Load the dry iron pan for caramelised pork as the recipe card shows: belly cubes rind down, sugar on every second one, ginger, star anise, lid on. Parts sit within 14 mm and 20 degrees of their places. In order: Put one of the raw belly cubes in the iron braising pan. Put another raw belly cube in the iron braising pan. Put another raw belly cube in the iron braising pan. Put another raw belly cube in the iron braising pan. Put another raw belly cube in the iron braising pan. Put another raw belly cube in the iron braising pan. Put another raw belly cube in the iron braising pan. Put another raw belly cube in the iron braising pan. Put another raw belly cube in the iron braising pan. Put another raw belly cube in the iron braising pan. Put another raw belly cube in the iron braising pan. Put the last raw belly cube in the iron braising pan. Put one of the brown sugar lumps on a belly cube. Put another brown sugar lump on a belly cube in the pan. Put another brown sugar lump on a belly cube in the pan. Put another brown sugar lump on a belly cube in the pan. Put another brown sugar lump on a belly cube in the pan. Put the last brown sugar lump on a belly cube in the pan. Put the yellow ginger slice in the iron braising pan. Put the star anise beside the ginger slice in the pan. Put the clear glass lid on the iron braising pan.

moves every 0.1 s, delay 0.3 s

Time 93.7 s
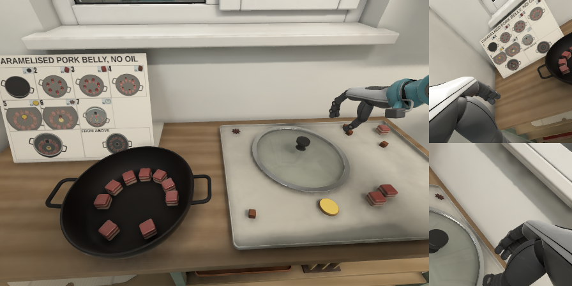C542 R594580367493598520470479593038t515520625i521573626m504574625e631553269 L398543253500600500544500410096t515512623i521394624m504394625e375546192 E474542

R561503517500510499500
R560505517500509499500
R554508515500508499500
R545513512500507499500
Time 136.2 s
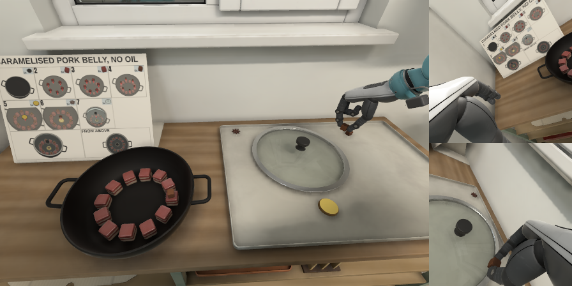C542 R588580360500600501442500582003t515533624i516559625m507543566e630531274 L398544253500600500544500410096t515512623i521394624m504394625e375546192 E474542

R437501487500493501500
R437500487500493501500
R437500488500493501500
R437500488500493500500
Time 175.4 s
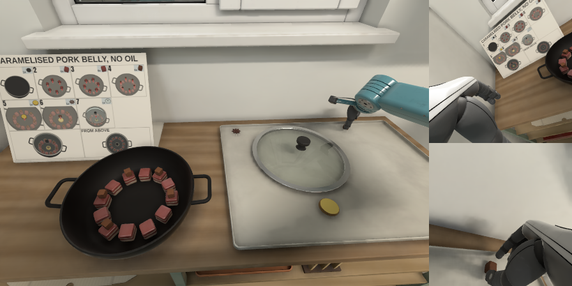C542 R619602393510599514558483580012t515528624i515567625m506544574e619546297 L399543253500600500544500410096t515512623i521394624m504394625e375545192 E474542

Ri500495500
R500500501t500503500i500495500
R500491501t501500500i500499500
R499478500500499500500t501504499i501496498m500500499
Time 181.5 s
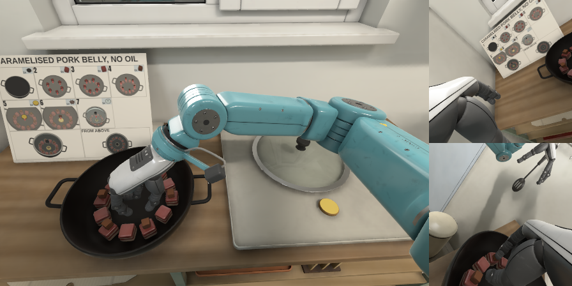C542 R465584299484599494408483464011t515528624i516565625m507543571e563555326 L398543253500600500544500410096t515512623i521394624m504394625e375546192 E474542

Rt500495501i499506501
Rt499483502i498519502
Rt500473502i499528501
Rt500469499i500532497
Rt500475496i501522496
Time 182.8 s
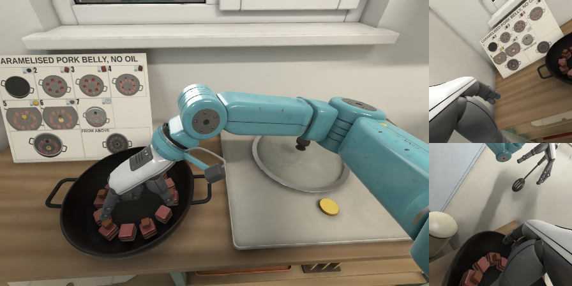C542 R465584298484599494408483464070t515489623i515605624m506543574e563555325 L398543253500600500544500410096t515512623i521394624m504394625e375545192 E474542

R552498507500502498500i500488490
R558500508501503497500t500501497i500488486
R560500509501503497500t501504493i500496492e559490479
R560500509501502497500t500509486i500498494e559488473
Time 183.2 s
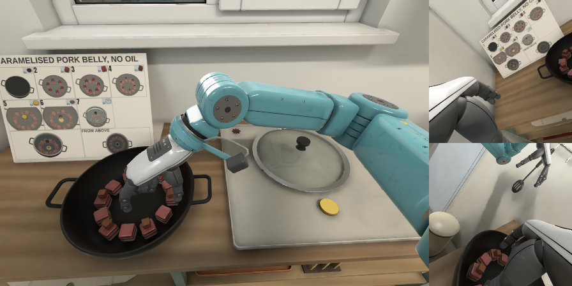C542 R476580300485599494408484465047t515504626i515590624m506543574e571553325 L398543253500600500544500410096t515512623i521394624m504394625e375546192 E474542

R560500509500502497500t500503493e556487467
R560501508500502496500t499503492
R560501508500502496500t500501500i500498499
R560500509501502497500t500505499i500496499m500500498
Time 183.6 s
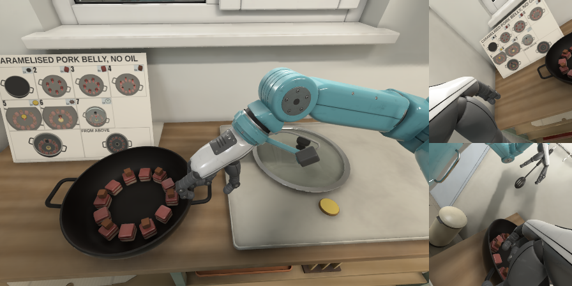C542 R501580304488599497406488469036t516511616i515581612m506543574e596550316 L398543253500600500544500410096t515512623i521394624m504394625e375546192 E474542

R560500509501503497500t500501499i500499500m500500501
R560501509500503496500t500500497i500502500
R560502509500502496500
R560504510500502497500t500500497e518484455
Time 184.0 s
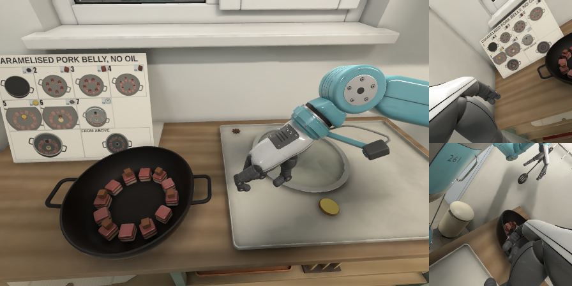C542 R527580308492600498404492472032t515513614i516578610m506543573e618543298 L398543253500600500544500410096t515512623i521394624m504394625e375545192 E474542

R559508509500502497500
R557513509501502497500
R548519507500502497500
R535524505500502497500
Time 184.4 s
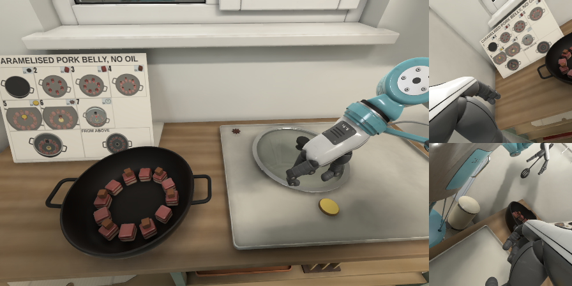C542 R552581312496600499403496476033t515513610i515580610m506543575e629535277 L398543253500600500544500410096t515512623i521394624m504394625e375546192 E474542

R522523504
R511519502
R503512501
hold
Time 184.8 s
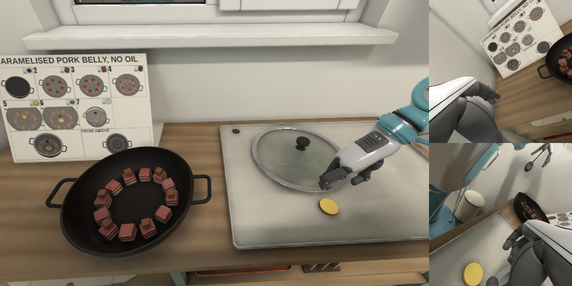C542 R570590315499600500402499478033t515513609i515580610m506543575e632531266 L398544253500600500544500410096t515512623i521394624m504394625e375546192 E474542

R500501500
hold
hold
R498506499
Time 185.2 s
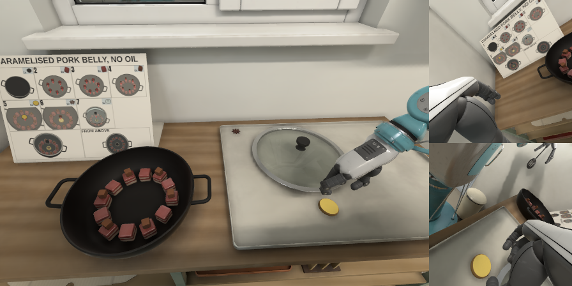C542 R572594315500600500402500478033t515513609i515580610m506543575e632531266 L398544253500600500544500410096t515512623i521394624m504394625e375546192 E474542

R497513498
R496522497
R495527497
R496526497
R498521498
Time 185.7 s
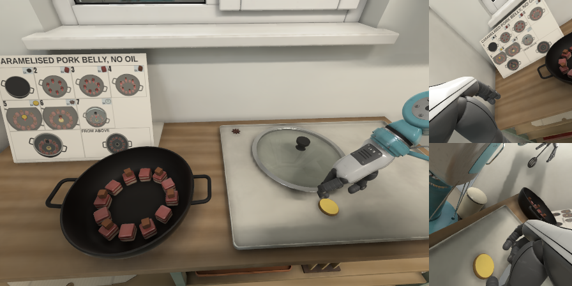C542 R571598315500600500402500478033t515513609i515580610m506543575e632531267 L398544253500600500544500410096t515512623i521394624m504394625e375546192 E474542

R499515500
R500510500t501503497i501497497
R500505500t501506497i501495497
Ri501494498
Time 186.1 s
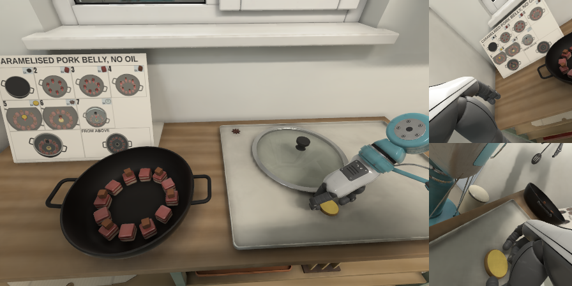C542 R570608314500600500402500478033t515513609i515580610m506543575e631532270 L398544253500600500544500410096t515512623i521394624m504394625e375546192 E474542

Rt500505500i500495500
Rt500505500i500495500
Rt501500500i500499500
Rt500501499i500498499m500500498
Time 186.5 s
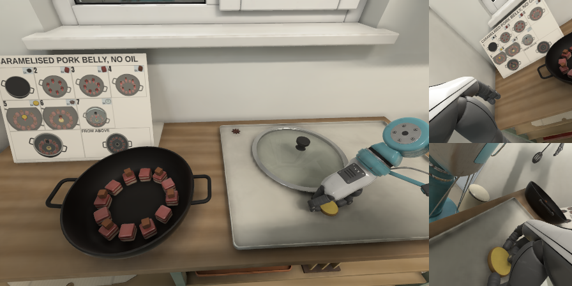C542 R570610314500600500402500478026t516518606i516576607m506543575e631533271 L398544253500600500544500410096t515512623i521394624m504394625e375546192 E474542

Rt500502499i500497499m500500497
R501500500m500500497
R501495500t500503500m500500497
R500488500i500497500m500500497
R499480500m500500497
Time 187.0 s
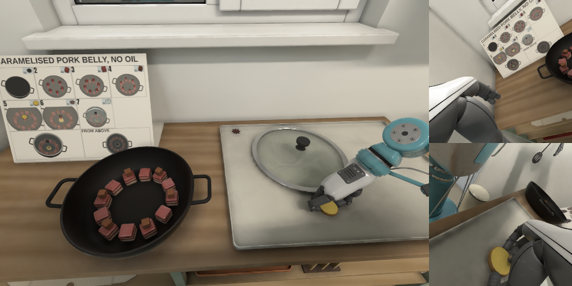C542 R570610314500600500402500478025t516519606i516575607m506543573e631533271 L398544253500600500544500410096t515512623i521394624m504394625e375546192 E474542

R498473500m500500497
R494466500t501503499i501497499m500500497
R488461501
R474460501m500501498
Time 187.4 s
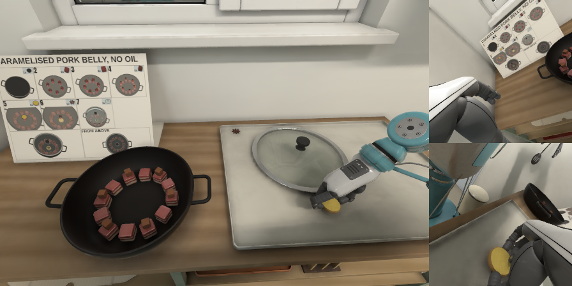C542 R570605314500600500402500478024t516520606i516575607m506543569e631532269 L398544253500600500544500410096t515512623i521394624m504394625e375546192 E474542

R461463501
R449472501
R442482501
R438491501
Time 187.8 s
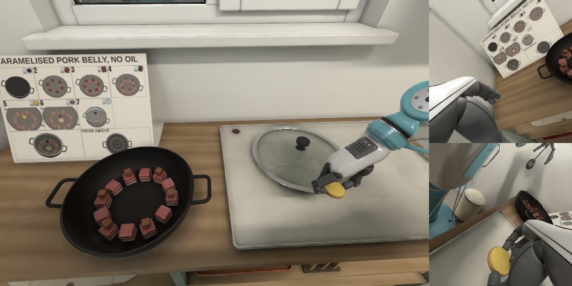C542 R564589314500600500402500478024t516520606i517575607m506544566e631531269 L398544253500600500544500410096t515512623i521394624m504394625e375546192 E474542

R436496501
R435499502e459525558
R435500502e453521554
R436500502e446516549
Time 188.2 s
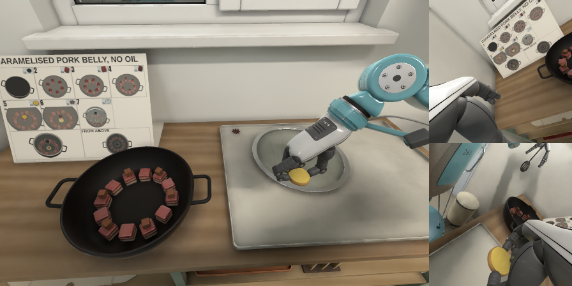C542 R540581314501600500402501478024t517520606i517575607m506544565e624538288 L398544253500600500544500410096t515512623i521394624m504394625e375546192 E474542

R436500501e441513543
R436500502e439509536
R436501502e438506529
R436502502e438504522
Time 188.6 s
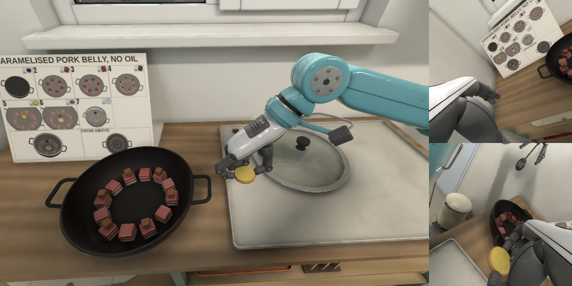C542 R513580314500600499402500478024t517520606i517575607m506544565e604548311 L398543253500600500544500410096t515512623i521394624m504394625e375545192 E474542

R436503502e438502516
R437507502
R440510502
R449515502
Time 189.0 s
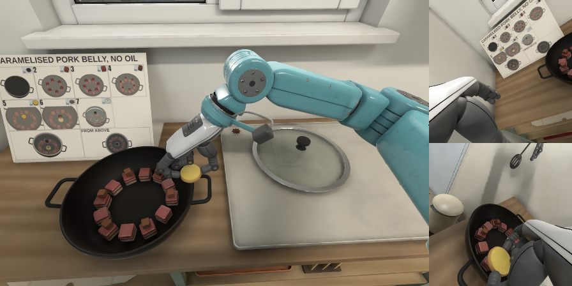C542 R486580315500600499402500478024t517520606i517575607m506544565e577550324 L399543253500600500544500410096t515512623i521394624m504394625e375545192 E474542

R461518502
R476519502
R489517502
R497510502
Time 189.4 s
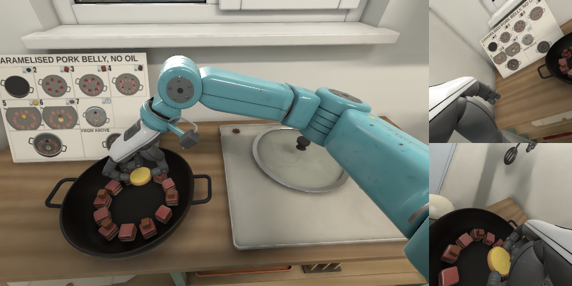C542 R461583315501600499402500478024t517520606i517575607m506544565e553552326 L399543253500600500544500410096t515512623i521394624m504394625e375545192 E474542

hold
R501501501
hold
hold
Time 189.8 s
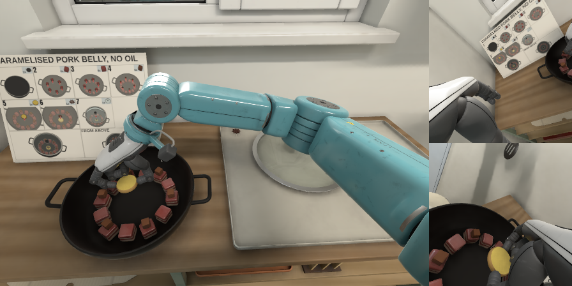C542 R454589315500600499402500478024t517520606i517575607m506544565e547555325 L399543253500600500544500410096t515512623i521394624m504394625e375545192 E474542

hold
R500509500
R500518500
R500527501
R500532501e503513497
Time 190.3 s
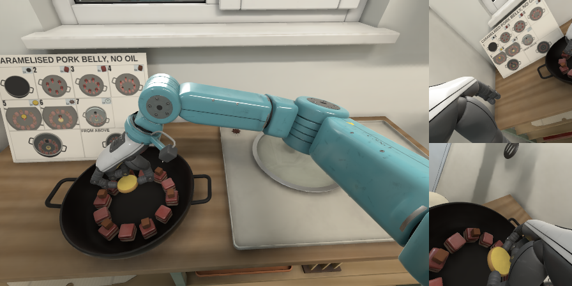C542 R454590315500600500402500478024t517520606i517575607m506544565e547555325 L399543253500600500544500410096t515512623i521394624m504394625e375545192 E474542

R500531500
R500525500
R500518500
R500512499t500502500m500500499
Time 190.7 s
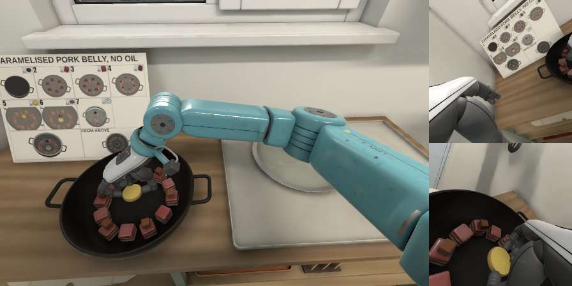C542 R454600315500600500402500478024t517520606i517575607m506544565e548560324 L399543253500600500544500410096t515512623i521394624m504394625e375545192 E474542

R500507500t500501500i500499500
Rt500499500i500501500m500500501
R500501500t499499500m500500501
Rt498498500i500502500
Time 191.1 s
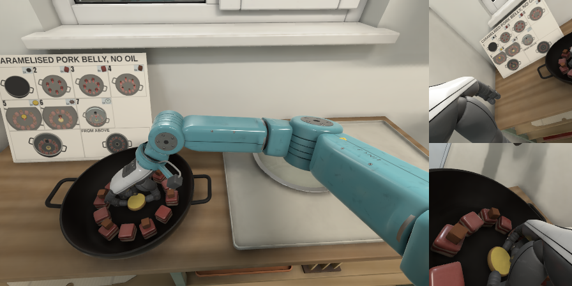C542 R454609315500600500402500478024t517520606i517575607m506544565e548564323 L399543253500600500544500410096t515512623i521394624m504394625e375545192 E474542

Rt499497501i500503501
R500499500
R500490500t501498501i499502501
R501478500
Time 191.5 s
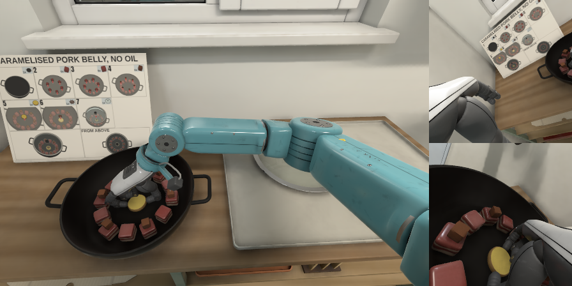C542 R454609315500600500402500478026t516519606i517576607m506544566e548564323 L399543253500600500544500410096t515512623i521394624m504394625e375545192 E474542

R502461502m500499503
R505449506500501500500t501503499i500498500m500499509
R516450517500504500500i500496500e513472507
R528458529500507500500t500502499i500497499m500500504
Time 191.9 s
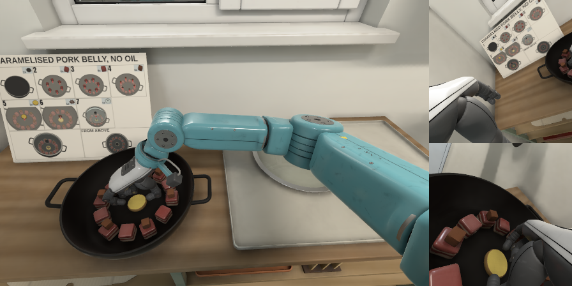C542 R454605315500600500402500478030t516516607i516578608m506544566e548562323 L399543253500600500544500410096t515512623i521394624m504394625e375545192 E474542

R537471539500509500500t499501500m500501501
R541483543500510499500t499501500i500498500
R544492545500510499500t500503499i500496499m500500497
R544496546500510500500t501500500i500499500m500500501
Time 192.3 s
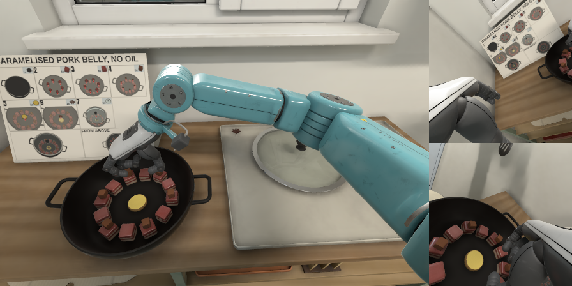C542 R460585322500600500401500484025t517519606i516575608m506543574e554552326 L398543253500600500544500410096t515512623i521394624m504394625e375545192 E474542

R545500547500510500500t501500500m500500501e533497495
R545500546500511500500e529495495
R544500546500511499500e524496494
R544501546500510499500e519497495
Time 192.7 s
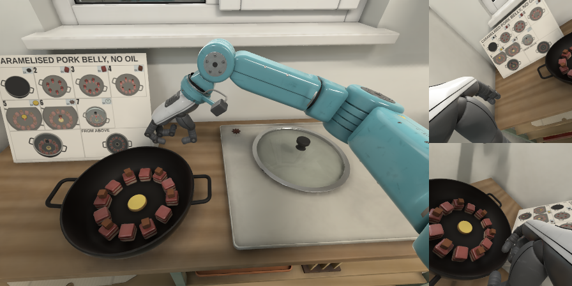C542 R478580341500600500400500499022t516520606i517572607m506544572e569550326 L398543253500600500544500410096t515512623i521394624m504394625e375546192 E474542

R544502546500510500500
R544504546500511500500
R543509545501510500500
R541514542501510499500
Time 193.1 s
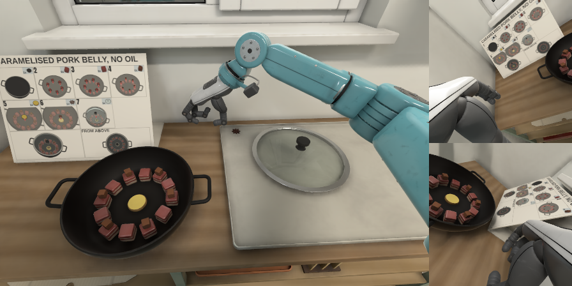C542 R497580362500600500401500514024t517520606i516574607m506544574e580549324 L398543253500600500544500410096t515512623i521394624m504394625e375545192 E474542

R533521534500508499500
R523525525500506500500
R512523514
R505517506
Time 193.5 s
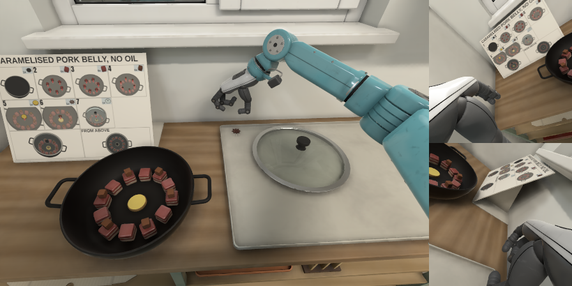C542 R516584381500600500404500529024t517520606i516574607m506544574e583549322 L399543253500600500544500410096t515512623i521394624m504394625e375545192 E474542

R501509502501501499500
R500503500
hold
hold
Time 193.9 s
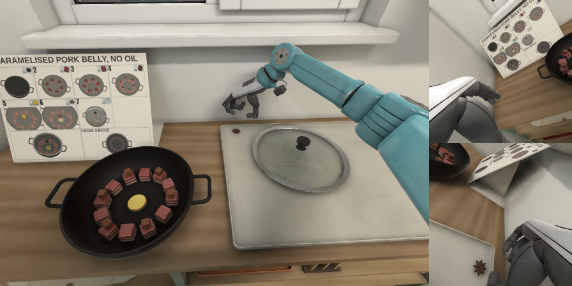C542 R522593388499600499406500534024t517520606i516574607m506544574e582553322 L399543253500600500544500410096t515512623i521394624m504394625e375545192 E474542

hold
R499506500
R497514500
R494522500e496506500
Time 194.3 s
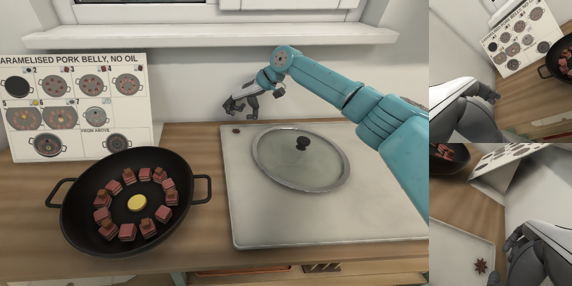C542 R522594388500600500406500534024t517520606i516574607m506544574e583553322 L399543253500600500544500410096t515512623i521394624m504394625e375545192 E474542

R494526501e495507500
R495526500
R497522500
R499516500
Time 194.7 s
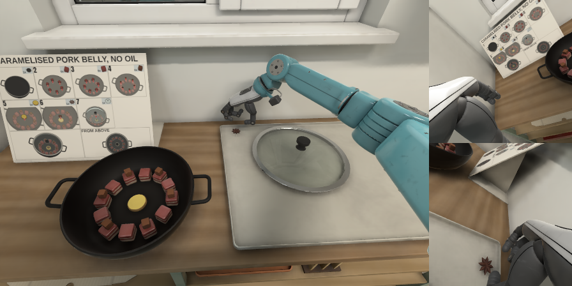C542 R521601388500600500406500534024t517520606i516574607m506544574e582555322 L398543253500600500544500410096t515512623i521394624m504394625e375546192 E474542

R500510500t500502500i500498500
R500505500t500504500i500495500
hold
Rt500504500i500495500
